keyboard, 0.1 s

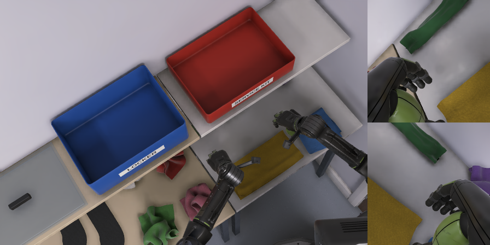R 205 1872 698, 4 100 -4, -64 6 76, 62, tips 15 8 124, 21 85 125, 4 85 125, -13 86 122, -26 85 110. L -27 1871 562, 3 100 -6, 43 -7 -90, 62, tips 15 -8 124, 21 -85 125, 4 -85 125, -13 -86 122, -28 -88 109. Base. Camera 1932, -9 92 37, 100 10 0

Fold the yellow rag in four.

R> d1 r4 s5 i1 q4 j1 L> d2 r5 w2 i1 e3
